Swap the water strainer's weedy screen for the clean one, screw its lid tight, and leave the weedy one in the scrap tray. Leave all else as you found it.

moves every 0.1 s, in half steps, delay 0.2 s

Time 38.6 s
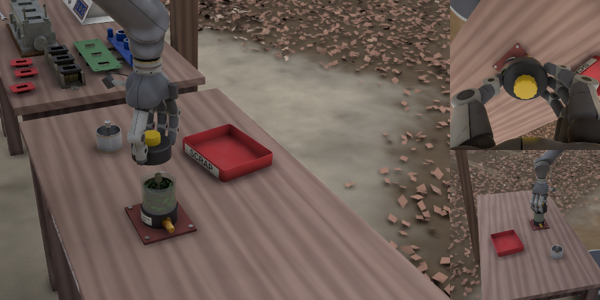C531 R464662533500600500533500595083t500447676i530544678m500553678r470544678e398530494

R463518588500536500500
R468532576500536500500
R476550558500536500500
R481566543502536500500
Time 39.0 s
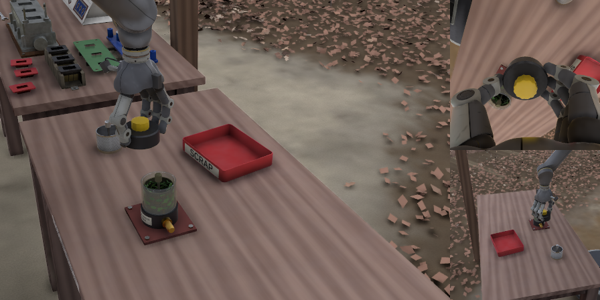C531 R455666553500600499557500582083t500447676i530544678m500553678r470544678e394533507

R490584523502536500500e509548547
R497596510502534500500
R500592502500530498500
R500580498500524498500
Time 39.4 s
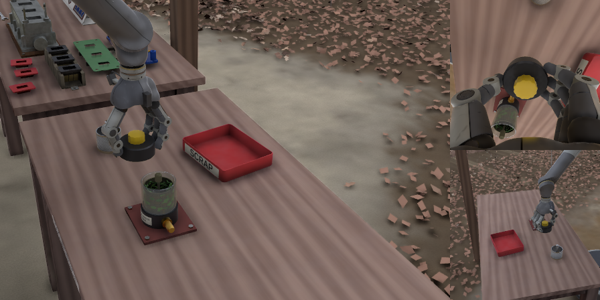C531 R452682561499600499578501562083t500447676i530544678m500553678r470544678e394543519

R500560498502514498500
R500538498502506498500
R500518498
hold
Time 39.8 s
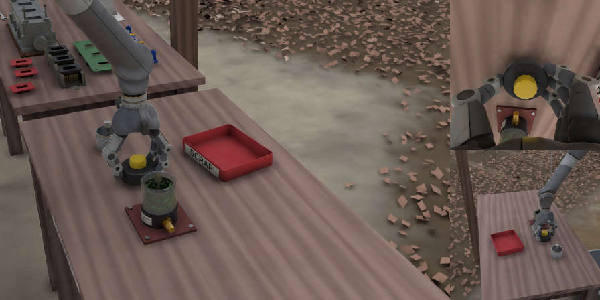C531 R452698561500600500587500550083t500447676i530544678m500553678r470544678e398554525

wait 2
Rt500527496i500490499m500477498r500490498
Rt500520500i500498501m500485501r500498501
Rt500498505i500526504m500500503r500525504
Rt500475505i500559493m500521503r500558493
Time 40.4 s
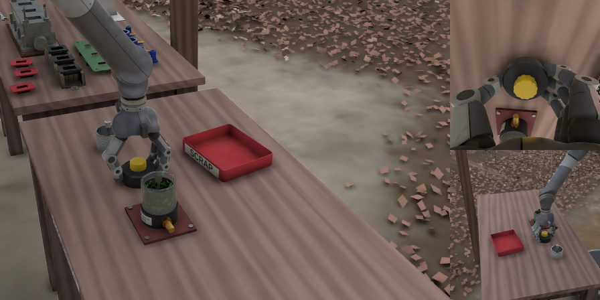C531 R452699561500600500587500549083t500447676i530544678m500553678r470544678e398555526

R500506500500500502500t500462499i500564485m500528500r500563485
R500504500t500466496i500551477m500525498r500544483
Rt500482496i500522487m500517497r500522488
Rt500492498i500512491m500510498r500512492
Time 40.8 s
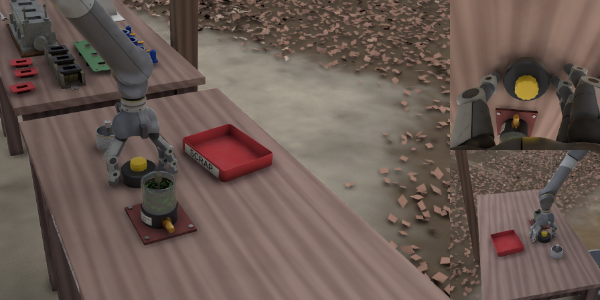C531 R452700561500600500587500549121t500428681i530596675m500572682r470595675e399555525

Rt500495498i500507495r500510492
R500496500t500501499m500497500r500508494
R500478498500502498500t500510499i500503498m500489500
R500458498500506496500t500511499m500489499
